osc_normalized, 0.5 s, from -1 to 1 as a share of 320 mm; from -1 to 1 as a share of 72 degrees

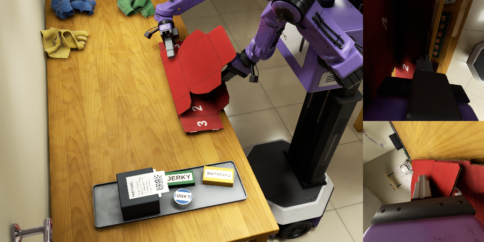R 521 -237 59, 7 93 -36, -25 -33 -91, 0. L 365 -54 50, 62 -19 -76, -77 1 -64, 2. Base. Camera 772 1020 1028, -16 -67 -73, -97 23 0

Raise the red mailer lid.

[0.042, -0.015, 0.039, 0.080, 0.051, 0.006, 1.00, 0.021, 0.001, 0.011, 0.008, 0.092, 0.001, 1.00, 0.000, 0.000, 0.000]
